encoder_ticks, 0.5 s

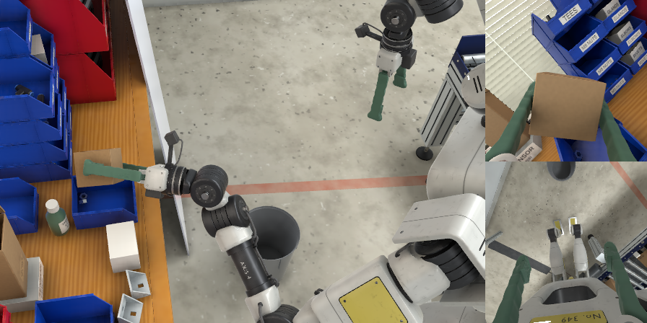R joints 170 10 -89 105 -84 55 -171, 379 -36 1185, -15 0 -99, 0 -100 0, 124. L joints 71 40 -24 104 25 -57 -22, 809 513 1146, 91 40 -3, 26 -62 -74, 86. Torso joints 357. Camera 157 1014 2189, 31 -53 -79, -82 -57 6
3979,2157,1035,3238,1096,2676,101,124,2854,2502,1777,3228,2336,1396,1800,86,357

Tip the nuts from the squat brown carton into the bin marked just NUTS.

3979,2158,1035,3239,1096,2676,101,124,2872,2479,1771,3252,2322,1349,1795,81,357
